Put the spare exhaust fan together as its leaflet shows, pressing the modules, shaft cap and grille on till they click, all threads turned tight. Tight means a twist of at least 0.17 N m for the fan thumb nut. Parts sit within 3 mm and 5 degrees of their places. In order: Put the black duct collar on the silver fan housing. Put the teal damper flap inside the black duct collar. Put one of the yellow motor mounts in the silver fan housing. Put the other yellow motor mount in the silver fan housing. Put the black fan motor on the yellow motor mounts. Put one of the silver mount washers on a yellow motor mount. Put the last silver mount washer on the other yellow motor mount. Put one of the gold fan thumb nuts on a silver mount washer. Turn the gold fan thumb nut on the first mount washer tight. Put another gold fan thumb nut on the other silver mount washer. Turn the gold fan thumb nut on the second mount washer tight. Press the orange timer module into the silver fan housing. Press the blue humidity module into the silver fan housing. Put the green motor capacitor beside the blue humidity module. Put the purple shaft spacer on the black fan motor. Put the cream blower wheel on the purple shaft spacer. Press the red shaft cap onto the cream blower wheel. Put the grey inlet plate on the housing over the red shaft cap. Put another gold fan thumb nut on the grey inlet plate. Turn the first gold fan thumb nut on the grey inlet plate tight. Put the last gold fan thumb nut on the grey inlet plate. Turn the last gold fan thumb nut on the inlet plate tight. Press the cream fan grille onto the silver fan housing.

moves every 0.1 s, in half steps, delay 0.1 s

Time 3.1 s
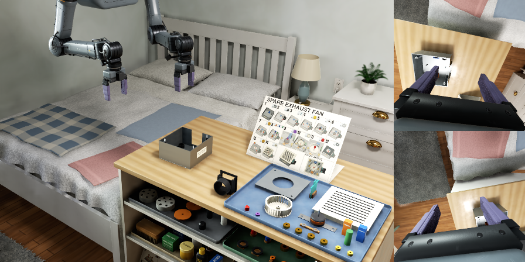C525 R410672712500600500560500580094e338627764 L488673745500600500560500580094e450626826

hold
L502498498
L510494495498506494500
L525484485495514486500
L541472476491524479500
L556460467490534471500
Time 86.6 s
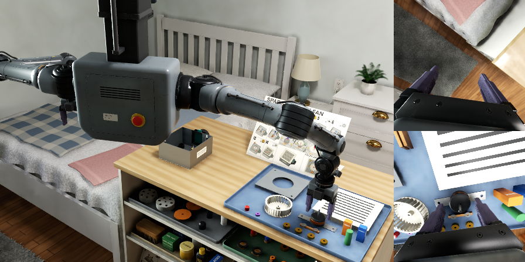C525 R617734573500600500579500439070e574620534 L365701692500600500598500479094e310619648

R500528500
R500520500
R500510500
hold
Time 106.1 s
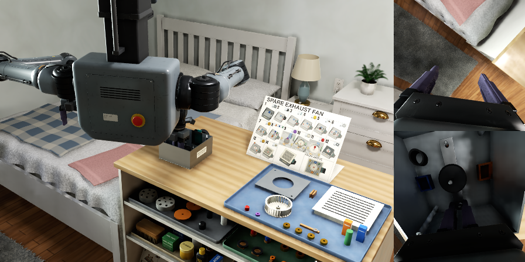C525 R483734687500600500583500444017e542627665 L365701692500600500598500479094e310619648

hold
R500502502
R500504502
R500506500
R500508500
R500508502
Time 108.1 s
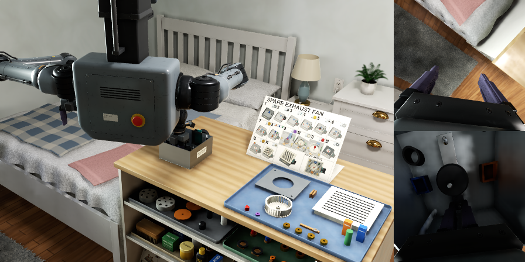C525 R483739687500600500583500444017e541630665 L365701692500600500598500479094e310619648

hold
hold
R500500500500498500510
R500500500500498500508
hold
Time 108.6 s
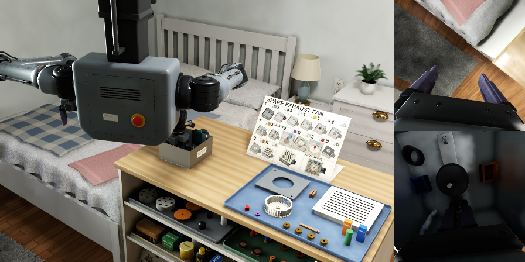C525 R483739687500600500583500444021e541630665 L365701692500600500598500479094e310619648

hold
hold
hold
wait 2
R500486500
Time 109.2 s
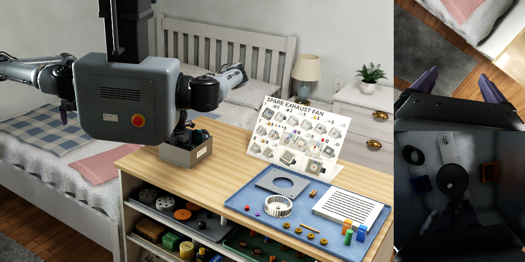C525 R483739687500600500583500444025e541630665 L365701692500600500598500479094e310619648

R500470500
R502446502
R500426500
R502414498498502500500e514442497
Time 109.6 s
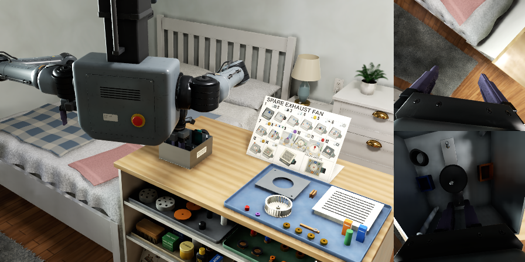C525 R483730687500600501583500444025e543623665 L365701692500600500598500479094e310619648

R508416494
R523430485500506500500
R540448472500512500504
R562470457498520500500
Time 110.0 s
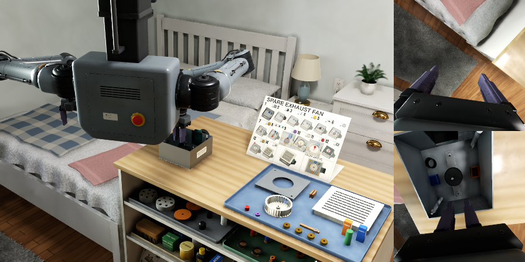C525 R485714686500600500582500442025e548615663 L365701692500600500598500479094e310618648

R579488446498524500500
R587498441500526500500
R590502439500528500500e582498427
R590508439498528500500e575502422
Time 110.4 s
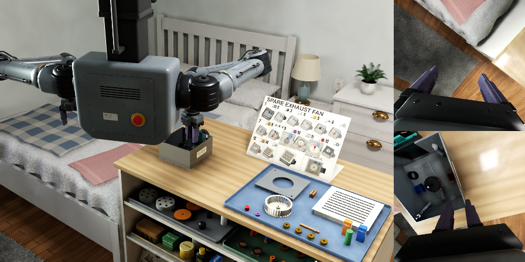C525 R501710675500600500570500429029e564613651 L365701692500600500598500479094e310618648

R590510439498526498500e575508414
R592512439500526498500e567510406
R592516439500528500500e568512390
R590516439500528500500
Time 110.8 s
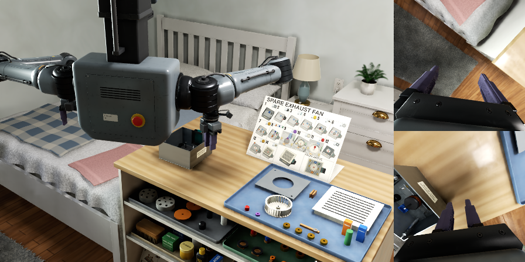C525 R521712661501600500554500416029e581614631 L365701692500600500598500479094e310619647

R590516439500528500500
R588516439498528500500
R588516437498528500500
R584516433500526498500
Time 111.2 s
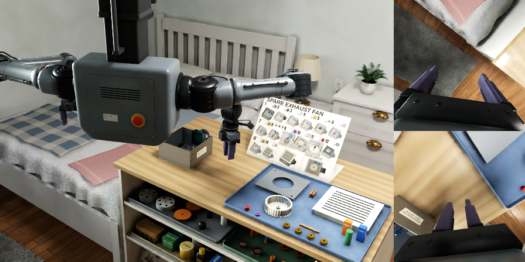C525 R541715647500600500535500406029e592618604 L365701692500600500598500479094e310619648

R580516428500526498500
R576516426500528500500
R574516424500528500500
R571516420500528500500e469502378
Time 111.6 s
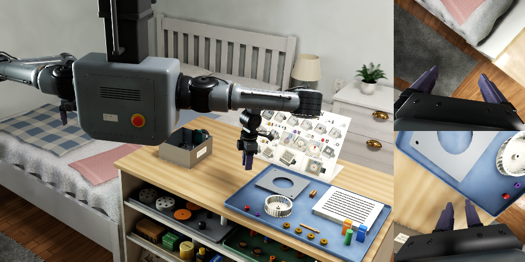C525 R558719632500600500514500401029e592623573 L365701692500600500598500479094e310619648

R569516416500528498500
R569516414500528498500
R565514414500526500500
R565514414500528500500e449494417
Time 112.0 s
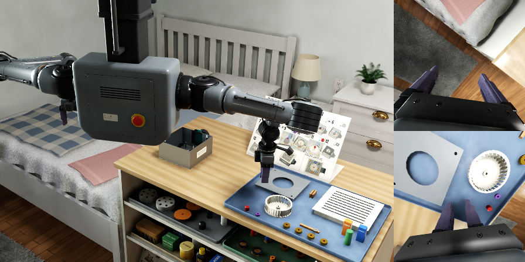C525 R574723613500600500493500400029e583623547 L365701692500600500598500479094e310619648

R565516414500528500500e448498425
R565516414500528500500e451500439
R565516414500528498500e457496451
R565516414500526498500e462498462
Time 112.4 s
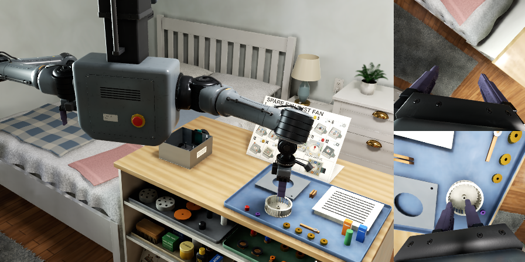C525 R588726594499600500472500404029e572622531 L365701692500600500598500479094e310619648

R563518413500526500500e470498470
R563520415500528500500e477498479
R563524415500528500500e483504485
R559528421500526500500e492510494
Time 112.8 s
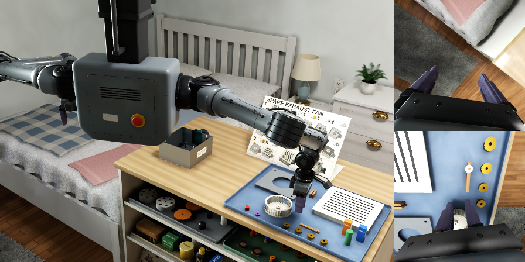C525 R602730574500600500453500412029e565622524 L365701692500600500598500479094e310619648

R552528431498522498500e496512498
R532518460498514498500
R511506489
hold
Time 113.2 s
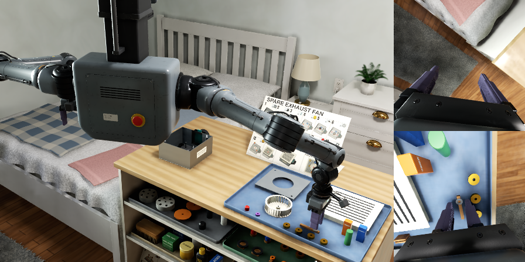C525 R612735560500600500439500421029e564624523 L365701692500600500598500479094e310619648

hold
R500508500
R500516500
R498520502
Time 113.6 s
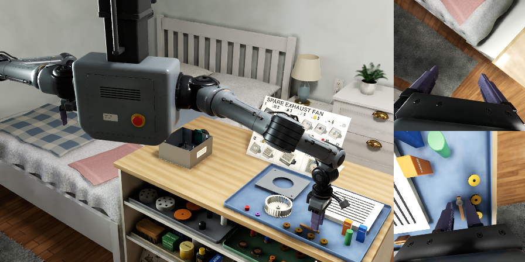C525 R612737560500600500439500421029e564625524 L365701692500600500598500479094e310619648

R498522502
R500514500
hold
R500500500
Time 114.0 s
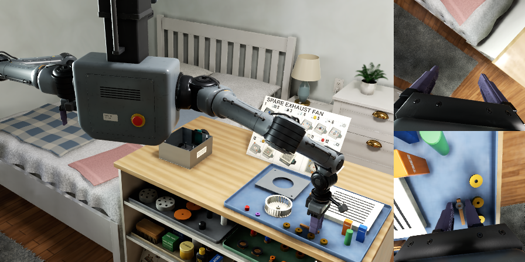C525 R612740560500600500439500421029e565626525 L365701692500600500598500479094e310619648

R500500500500500500471
hold
hold
hold
hold
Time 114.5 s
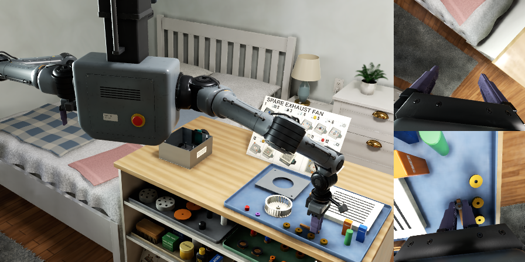C525 R612740560500600500439500421017e565626525 L365701692500600500598500479094e310619648

hold
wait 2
R496476508500496500500
R485454521500492500500
R465456546500486500500e492482492
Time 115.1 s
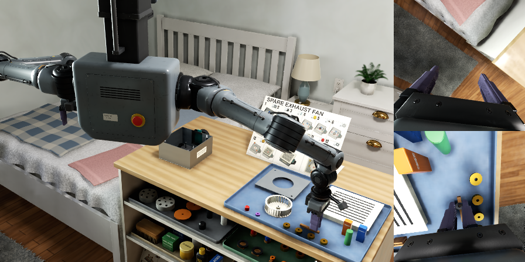C525 R611736561500600500441500420017e565625524 L365701692500600500598500479094e310619648

R448468571500478500500e500494500
R439476585500474500500e511498511
R439480589502474502500e521498519
R439482587500474502500e527502524
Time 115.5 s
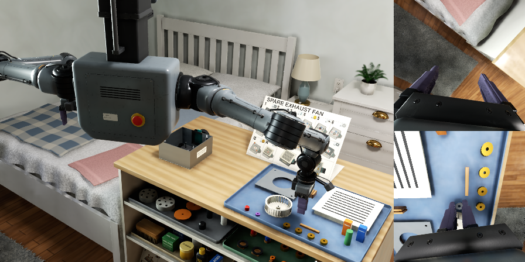C525 R600730577501600500455500411017e565622524 L365701692500600500598500479094e310618648

R437482585500474500500
R435484586500474500500
R437486589500474502500
R437486587500474502500e549506563
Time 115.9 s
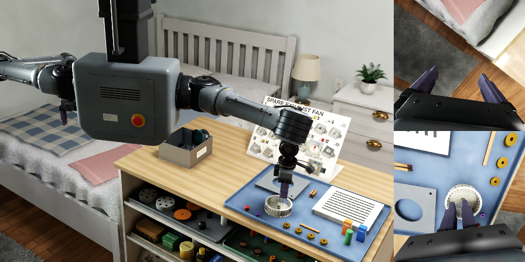C525 R586726596501600500473500404017e572622531 L365701692500600500598500479094e310619648

R437486587500474500500e548512571
R437486587500472500500
R437484587500472500500
R437484587500474502500
